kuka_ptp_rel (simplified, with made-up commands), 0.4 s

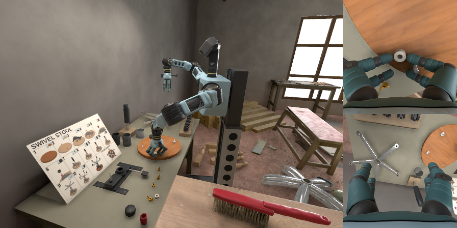R joints 147 70 -124 119 -65 99 136, 376 -289 389, 0 0 -100, 0 100 0, 112, tips 19 -66 131, 19 66 131, -19 66 131, -19 -66 131. L joints 80 46 -118 107 -110 59 -71, 391 186 22, 0 0 -100, -76 -65 0, 23, tips 19 19 109, 19 -20 109, -19 -20 109, -19 20 109. Torso joints 652. Base. Camera 227 1143 670, 7 -94 -34, -100 -8 2

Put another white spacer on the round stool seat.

R: PTP_REL {A1 -0.06, A2 -0.10, A3 -0.01, A4 -0.10, A5 0.01, A6 -0.05, A7 -0.03}
L: PTP_REL {A1 -0.23, A2 -0.10, A3 -0.01, A4 -0.27, A5 -0.08, A6 -0.16, A7 -0.07}
L: GRIP(11.5)
L: SET_thumb({thumb_x 0.0, thumb_y -3.8, thumb_z 0.0})
L: SET_index({index_x 0.0, index_y 2.9, index_z -0.4})
L: SET_middle({middle_x 0.0, middle_y 3.2, middle_z 0.0})
L: SET_ring({ring_x 0.0, ring_y -6.3, ring_z -0.2})
